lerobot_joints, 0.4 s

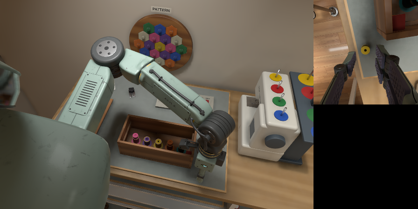R joints -3 106 89 124 -103 -82 -20, 425 -342 71, 0 0 -100, 99 -17 0, 36. Torso joints 604. Base. Camera 70 -277 788, 64 15 -76, 23 -97 0
{"j1.pos": -3.2, "j2.pos": 105.7, "j3.pos": 89.4, "j4.pos": 124.1, "j5.pos": -103.4, "j6.pos": -81.9, "j7.pos": -20.5, "grip.pos": 30, "t1.pos": 604.2, "forward.pos": 0.0, "left.pos": 0.0, "turn_left.pos": 0.0}

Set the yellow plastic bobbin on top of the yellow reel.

{"j1.pos": -2.6, "j2.pos": 104.3, "j3.pos": 91.5, "j4.pos": 124.5, "j5.pos": -101.0, "j6.pos": -80.8, "j7.pos": -20.9, "grip.pos": 30, "t1.pos": 604.2, "forward.pos": -0.1, "left.pos": -0.1, "turn_left.pos": 0.0}
